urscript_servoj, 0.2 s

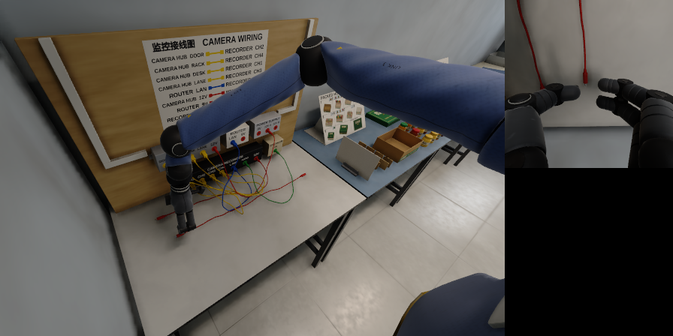R joints 87 17 -116 87 -57 -1 -7, 788 17 91, 2 12 -99, -97 23 1, 25, tips 0 -24 159, 15 23 160, -15 23 160. Torso joints 882. Base. Camera 288 185 822, 51 -53 -68, -68 -73 6
servoj([1.5169, 0.3021, -2.0168, 1.5185, -0.9898, -0.0147, -0.1166])
rq_move(214)
set_thumb([0.000, -0.024, 0.159])
set_index([0.015, 0.023, 0.160])
set_middle([-0.015, 0.023, 0.160])
set_torso([0.882])
set_base([0.000, 0.000, 0.0000])

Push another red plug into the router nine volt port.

servoj([1.4916, 0.2850, -2.0276, 1.4728, -0.9593, -0.0165, -0.1785])
set_index([0.015, 0.023, 0.161])
